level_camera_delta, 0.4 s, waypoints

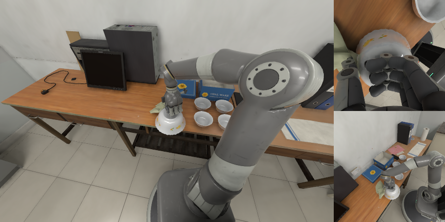R 42 544 460, 8 99 -15, 46 -17 -87, 51, tips 0 -99 173, 30 -27 114, 0 -24 118, -30 -26 116. Base. Head -5 48. Camera 1362, 0 74 67, 100 0 0

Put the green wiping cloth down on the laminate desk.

R508508506497469499482t500507503i500500500m500497503r500500500 B500500500
